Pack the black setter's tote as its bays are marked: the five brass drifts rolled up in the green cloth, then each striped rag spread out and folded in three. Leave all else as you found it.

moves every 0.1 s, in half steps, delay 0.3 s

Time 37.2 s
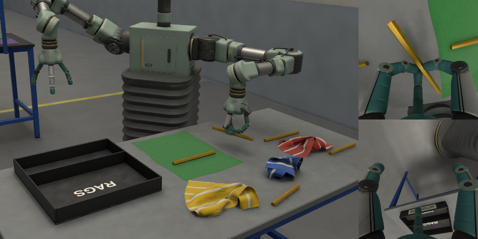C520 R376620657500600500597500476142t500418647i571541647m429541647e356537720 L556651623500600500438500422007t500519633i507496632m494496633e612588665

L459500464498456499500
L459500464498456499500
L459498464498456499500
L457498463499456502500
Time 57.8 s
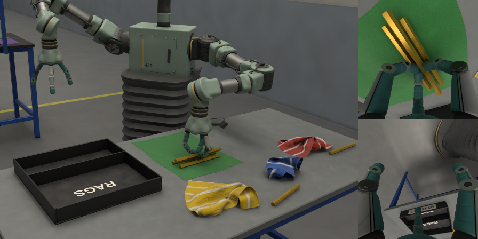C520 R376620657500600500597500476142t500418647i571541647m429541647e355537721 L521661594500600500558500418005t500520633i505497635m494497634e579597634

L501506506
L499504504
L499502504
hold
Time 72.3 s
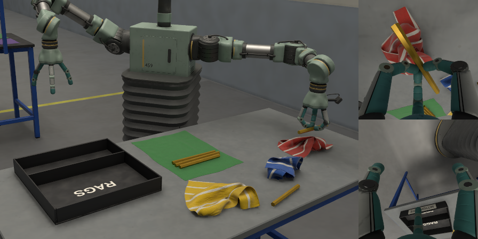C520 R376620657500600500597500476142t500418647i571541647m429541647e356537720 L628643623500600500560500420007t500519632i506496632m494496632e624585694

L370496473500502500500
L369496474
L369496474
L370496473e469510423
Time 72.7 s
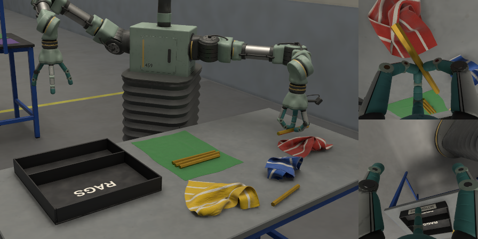C520 R376620657500600500597500476142t500418647i571541647m429541647e356537720 L607644618500600500560500420007t500519632i506496632m494496632e623586688

L372496474e464508419
L372496474e458506418
L373496475
L375496476
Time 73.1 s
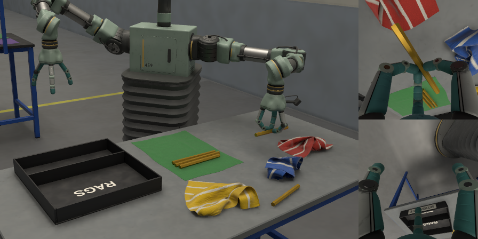C520 R376619657500600500597500476142t500418647i571541647m429541647e356537720 L584644613500600500560500420007t500519632i506496632m494496632e618589674

L378496475
L379496476
L382496476
L382498476
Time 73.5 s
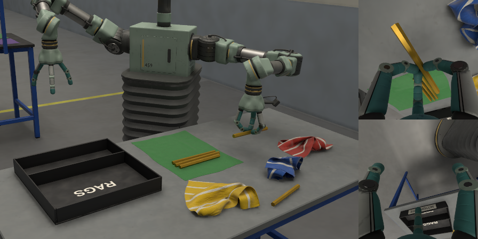C520 R376620657500600500597500476142t500418647i571541647m429541647e356537720 L563644608500600500560500420007t500519632i506496632m494496632e610590661

L384498477
L387498476
L389502476
L394510476499502502500
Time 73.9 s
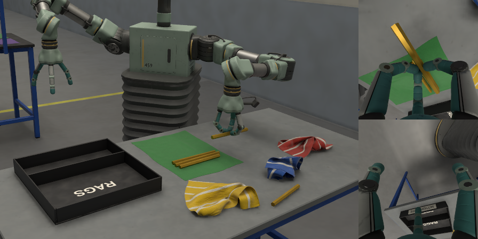C520 R376620657500600500597500476142t500418647i571541647m429541647e356537720 L546644604500600500560500420007t500519632i506496632m494496632e601592651

L407524478
L423536479
L445544486
L465548492
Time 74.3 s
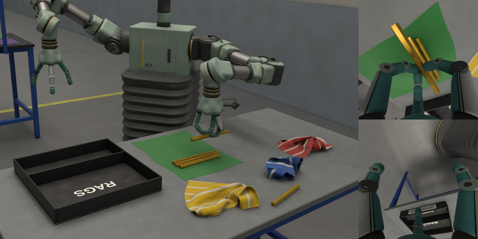C520 R376620657500600500597500476142t500418647i571541647m429541647e356537721 L528645600500600500559500419007t500519632i506496632m494496632e588593640

L482546495
L493544500
L499536502
L501530503
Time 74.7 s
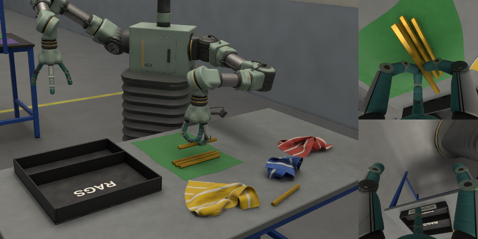C520 R376620657500600500597500476142t500418647i571541647m429541647e355537721 L519653597500600500559500419007t500519632i506496632m494496632e580598635

L502520501
L502512501
hold
hold
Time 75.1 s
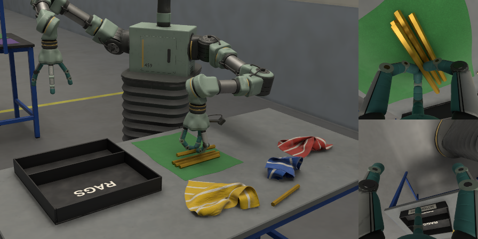C520 R376620657500600500597500476142t500418647i571541647m429541647e355537721 L519660597499600500559500419007t500519632i506496632m494496632e579603635

hold
hold
hold
hold
L503498502
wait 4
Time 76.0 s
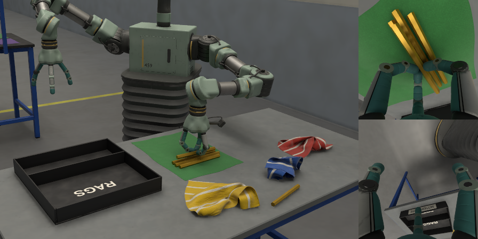C520 R376620657500600500597500476142t500418647i571541647m429541647e355537721 L519661597499600500559500419007t500519632i506496632m494496632e579603635

hold
L502498501
L502502501501500498500
L502504501
L499504502
L500504500
L500504500
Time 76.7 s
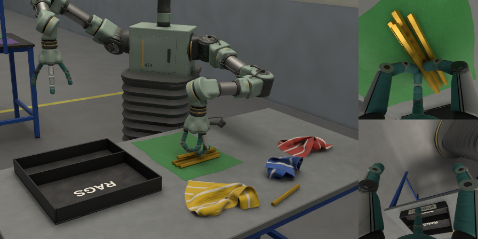C520 R376620657500600500597500476142t500418647i571541647m429541647e355537721 L519661597500600500559500419007t500519632i506496632m494496632e579603635

L502506501
L502504501
L502502501
hold
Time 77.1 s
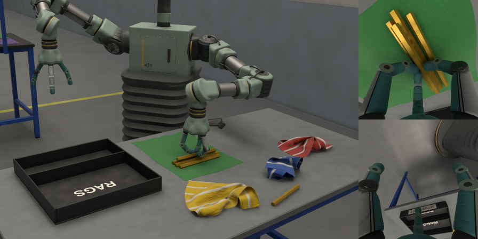C520 R376620657500600500597500476142t500418647i571541647m429541647e355537721 L519662596500600500559500419007t500519632i506496632m494496632e578604635

hold
Li497502497m502502498
Lt500498500i502499499m497499499
Lt500499500i508496500m492496500
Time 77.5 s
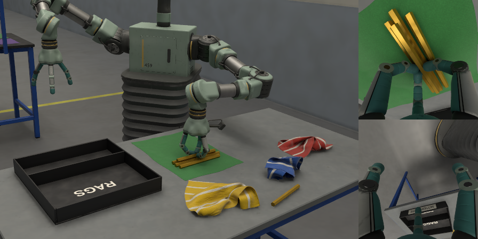C520 R376620657500600500597500476142t500418647i571541647m429541647e355537721 L519663596500600500559500419007t500519632i506496632m494496632e578604635

Lt500500501i510495501m490496501
Li509496501m491496501
hold
Li502499500m498499500
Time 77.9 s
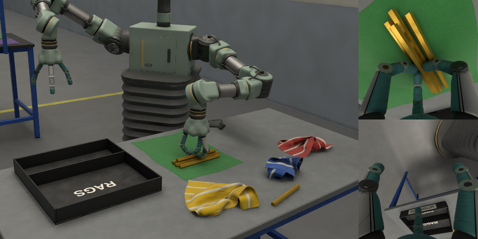C520 R376620657500600500597500476142t500418647i571541647m429541647e355537721 L519663596500600500559500419010t500518632i508494632m491494632e578604635

hold
hold
L501492503m501500500
L501484503t500501500m500500499
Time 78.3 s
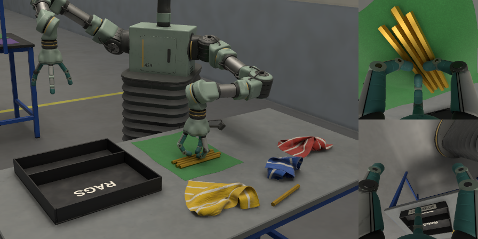C520 R376620657500600500597500476142t500418647i571541647m429541647e355537721 L519663596500600500559500419022t500519633i517490633m483490633e578604635

L501470503m499500500
L502456501i501499500
L502440501500498500500t500501500
L506430499t500502500i502499500m499499500
L517428489500498500500m499499500
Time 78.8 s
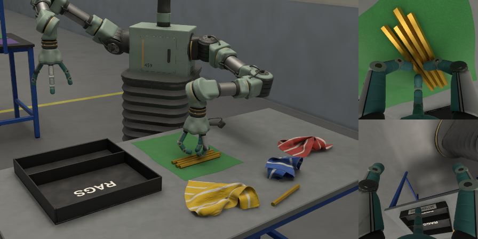C520 R376620657500600500597500476142t500418647i571541647m429541647e355537721 L519661596500600500559500419023t500520633i517490633m483490632e578603635

L534432477500496500500t500502500i502499500m498498500
L555444459500492500500m498499500
L572458449500492500500t500502500i502499500m498499500
L583468442500490500500
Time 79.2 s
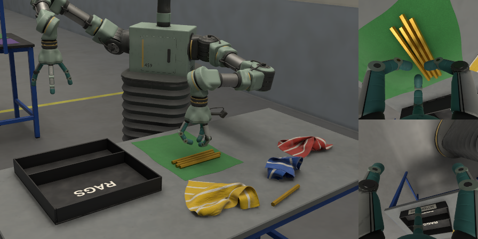C520 R376620657500600500597500476142t500418647i571541647m429541647e355537721 L521650595500600500560500420026t500522633i518489633m482490632e579597635

L589474436500490500500t500503500i502499500m498499500
L591474433500488500500t500502500
L591474433500490500500t500502500i502499500m498499500
L587474440498490499500
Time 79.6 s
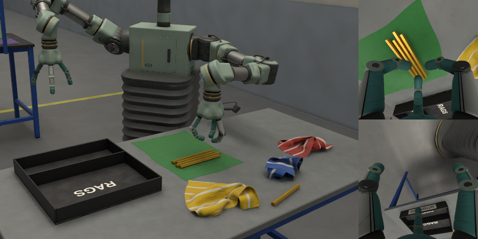C520 R376620657500600500597500476142t500418647i571541647m429541647e355537721 L534643585500600500564500423031t500524633i520488633m480488633e582591636

L576478449498492499500
L558482462498492499500
L539486473
L521490485
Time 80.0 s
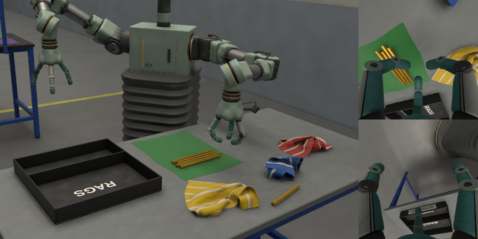C520 R376620657500600500597500476142t500418647i571541647m429541647e355537721 L546640576500600501568501427035t500526633i522487633m478487633e583588636

hold
hold
hold
hold
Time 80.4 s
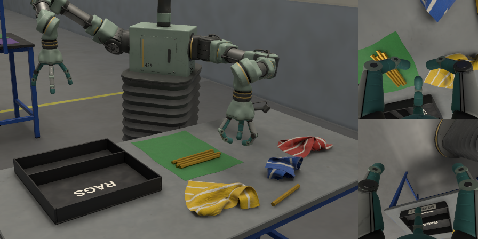C520 R376620657500600500597500476142t500418647i571541647m429541647e355537721 L553638571500600501570500429035t500526633i522487633m478487633e582586635

hold
hold
L498498503
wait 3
L501498503
L502498504
L506498506 B500500498
L510498507500498500500 B500500496
L512496510 B501501495
L516496513500496500500 B501501494
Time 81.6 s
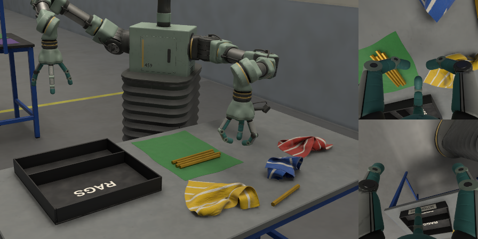C520 R376620657500600500597500476142t500418647i571541647m429541647e355537721 L553638571500600500570500429035t500526633i522487633m478487633e582586635

L520498513 B501501493
L523498515500496500500 B501500492
L527496517500496500500 B502501491
L529496521500494500500 B502501489
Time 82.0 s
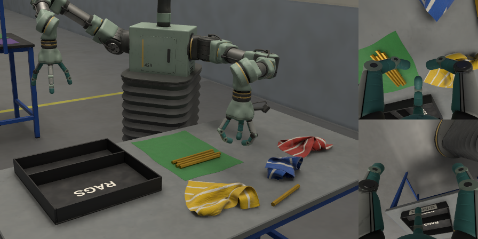C520 R375620658500600500597500475142t500418647i571541647m429541647e355537722 L552638571500600500570500428035t500526633i522487633m478487633e582586635

L534498522500494500500 B502501488
L537498524500492500500 B501501487
L540496526500492500500 B502502485
L544496528500492500500 B502502484
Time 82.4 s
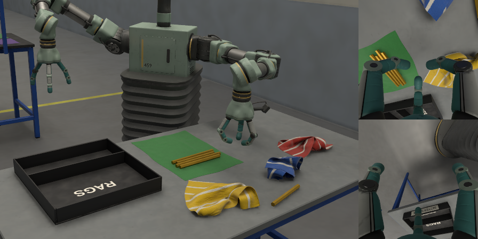C520 R373620660500600500596500472142t500418647i571541647m429541647e355537725 L552638571500600500570500428035t500526633i522487633m478487633e583586634

L547498531500492500500 B502501483
L550498530500490500500 B502501483
L550496533500490500500 B503502482
L554496535500490500500 B503502481
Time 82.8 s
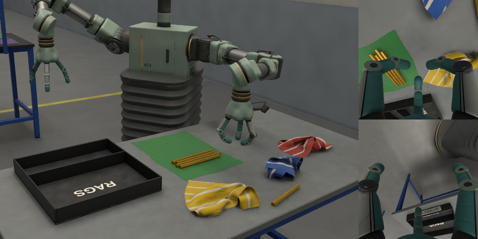C520 R370620665500600500595500467142t500418647i571541647m429541647e355537731 L551638570500600500570500428035t500526633i522487633m478487633e585586632

L558498535500490500500 B503502480
L559498538500490500500 B503502479
L560498539500488500500 B503502478
L562498540500488500500 B503502477
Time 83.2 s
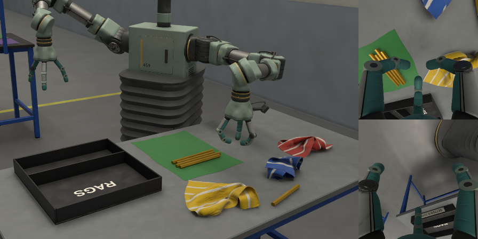C520 R367620670500600500593500463142t500418647i571541647m429541647e355537736 L551638570500600500570500428035t500526633i522487633m478487633e587586631

L564496541500488500500 B503502477
L565496543500488500500 B503502477
L568496542500488500500 B503502477
L568498542500488500500 B503502476
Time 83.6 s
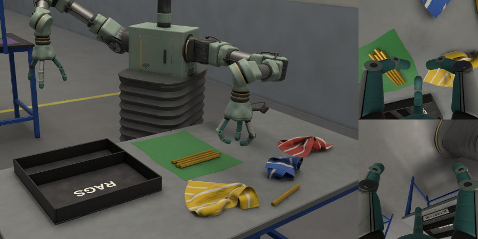C520 R364620676500600500590500457142t500418647i571541647m429541647e356537743 L551638570500600500569500428035t500526633i522487633m478487633e589587629

L570498543500488500500 B504502475
L569498545500486500500 B504502475
L570496546500486500500 B503503475
L570496546500486500500 B503503475
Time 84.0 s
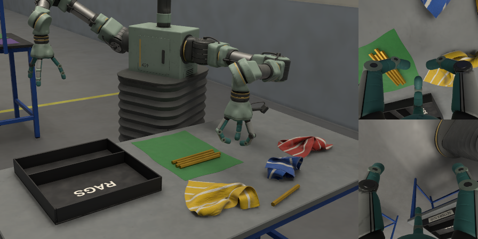C520 R360620683500600500587500451142t500418647i571541647m429541647e357537750 L551638570500600500569500428035t500526633i522487633m478487633e591587628

L573496545500488500500 B504502475
L573498545500488500500 B504502475
L569496545500488500500 B503502475
L569496545500486500500 B503502475
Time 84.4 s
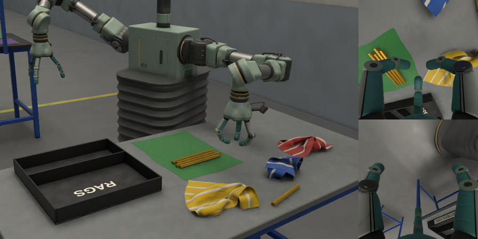C520 R357620691500600500583500444142t500418647i571541647m429541647e360537758 L550638570500600500569500428035t500526633i522487633m478487633e592587627

L572496544500486500500 B503502476
L570496543500486500500 B503503476
L570498543500488500500 B503503476
L566498541500488500500 B504502477
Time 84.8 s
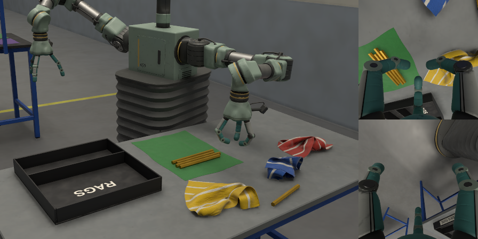C520 R354620699500600500578500438142t500418647i571541647m429541647e362537766 L550638570500600500569500428035t500526633i522487633m478487633e593586626

L566498541501488498500e537500550 B504502477
L562496540501488498500 B503502478
L560496539500488500500 B503502478
L560496539500488500500 B503502479
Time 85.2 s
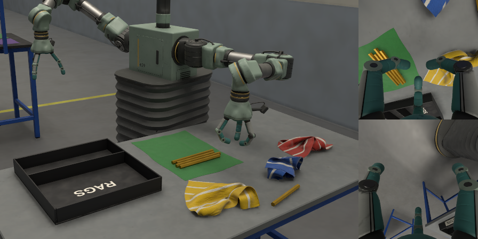C520 R353619708500600500573500432142t500418647i571541647m429541647e366537774 L550638570500600500569500428035t500526633i522487633m478487633e593584626

L559496538500490500500 B503502480
L555498536500490500500 B502502481
L555498533500490500500 B502502482
L550498533500490500500e527504544 B502501483
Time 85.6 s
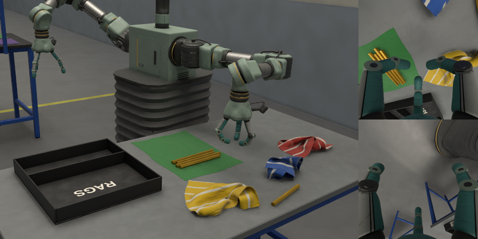C520 R351620715500600500569500427142t500418647i571541647m429541647e369537780 L550638570500600500569500428035t500526633i522487633m478487633e592584626

L549496532500492500500 B503501484
L544496528500492500500 B502501485
L540496526500492500500 B502502486
L539498525 B502501487
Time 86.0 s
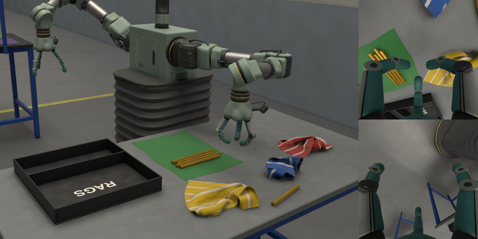C520 R351619720500600500565500424142t500418647i571541647m429541647e371537784 L551638570500600500569500428035t500526633i522487633m478487633e592584627

L537498524500494500500 B502501488
L532498521500494500500 B501501489
L530496520500494500500 B501501490
L527496517 B501501492
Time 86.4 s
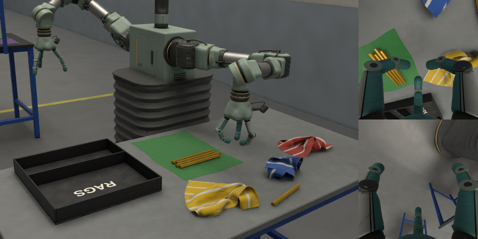C520 R351620725500600500562500421142t500418647i571541647m429541647e373537788 L551638570500600500569500428035t500526633i522487633m478487633e591584628

L522496514500496500500 B501501493
L517498511 B501501494
L513498509 B501500496
L512498508500498500500 B500500497
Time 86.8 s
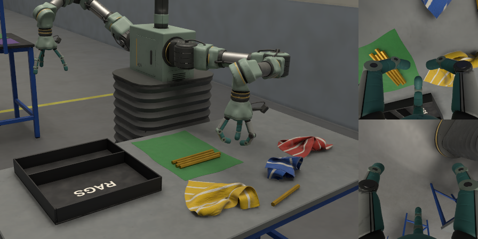C520 R351620729500600500559500420142t500418647i571541647m429541647e375537790 L551638571500600500569500428035t500526633i522487633m478487633e591584629

hold
hold
hold
hold
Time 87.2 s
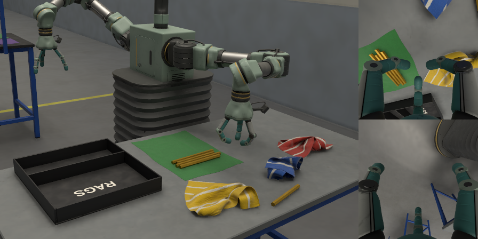C520 R351620730500600500558500419142t500418647i571541647m429541647e376537792 L551638571500600500569500428035t500526633i522487633m478487633e590583629

hold
L507498497
L514500490
L528502475500498500500
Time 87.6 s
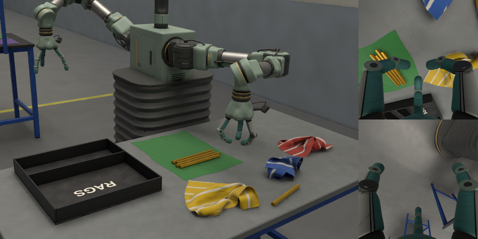C520 R351620730500600500558500419142t500418647i571541647m429541647e376537792 L552638571500600500570500428035t500526633i522487633m478487633e591583629

L541504460t500501500m499499500
L556508443500496500500
L565510433
L572510425498496499500e477502459
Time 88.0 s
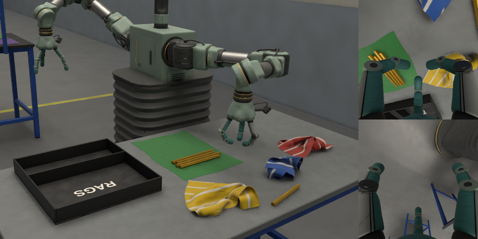C520 R351620730500600500558500419142t500418647i571541647m429541647e376537792 L554639568500600500570500428035t500526633i522487633m478487633e590583628

L576510423498496499500e473506454
L575510422498496499500
L574510426498496499500
L570510429498496499500
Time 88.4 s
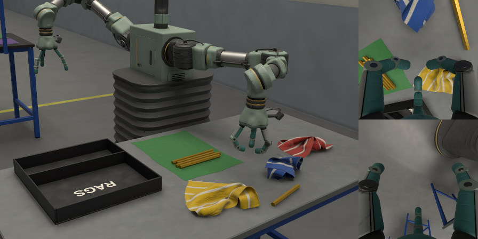C520 R351620730500600500558500419142t500418647i571541647m429541647e376537792 L564641557500600501571501430037t500526633i522487633m477486633e587583622

L567510434498496499500
L562516438498496499500
L555526445498496499500
L542540461498496499500
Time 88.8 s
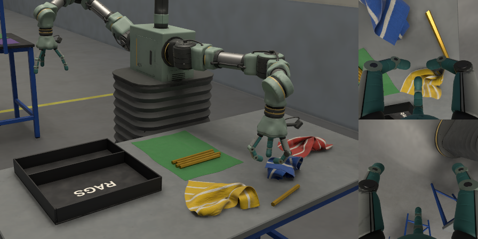C520 R351619730500600500558500419142t500418647i571541647m429541647e376537792 L575643546500600501573501431037t500527633i522487633m477486633e582583616

L527550477
L514552490
L507552497
L503546502
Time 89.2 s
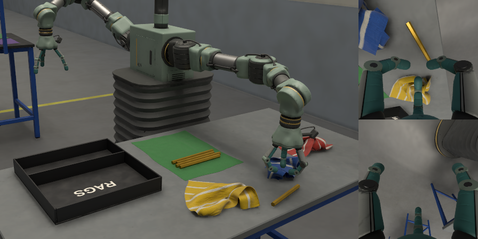C520 R351620730500600500558500419142t500418647i571541647m429541647e376537792 L584647536499600501574501433037t500527633i522487633m477486633e573584605

L501540503
L501528503
L499518502
L501508503
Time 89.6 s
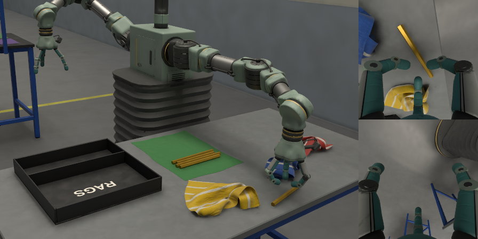C520 R351620730500600500558500419142t500418647i571541647m429541647e376537792 L586657535500600500574500433037t500527633i522487633m477486633e570588602

hold
hold
hold
hold
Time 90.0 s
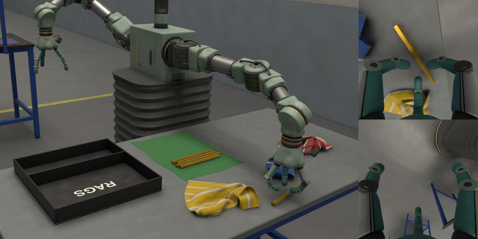C520 R351620730500600500558500419142t500418647i571541647m429541647e376537792 L585661535500600500574500433037t500527633i522487633m477486633e570588602

hold
hold
L498496503
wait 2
L501496503
hold
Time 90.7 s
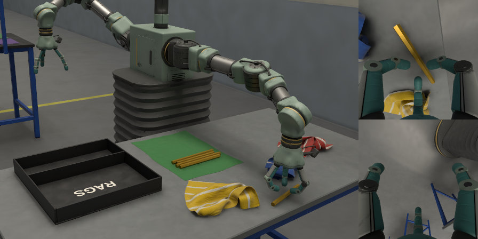C520 R351620730500600500558500419142t500418647i571541647m429541647e376537792 L585661535500600500574500433037t500527633i522487633m477486633e570588602

hold
L501500503
L502504504
L503510507
L505516508e499510502
L506522509e500516500
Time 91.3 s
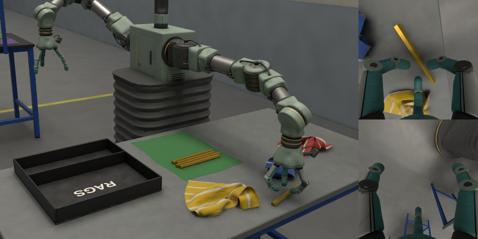C520 R351620730500600500558500419142t500418647i571541647m429541647e376537792 L585661535500600500574500433037t500527633i522487633m477486633e570589602

L506522509
L505518508
L503512507
hold
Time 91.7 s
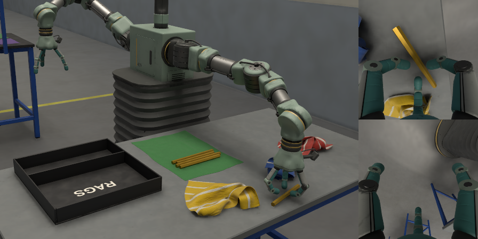C520 R351620730500600500558500419142t500418647i571541647m429541647e376537792 L586664536500600500574500433037t500527633i522487633m477486633e570590602

hold
L501498503
hold
hold
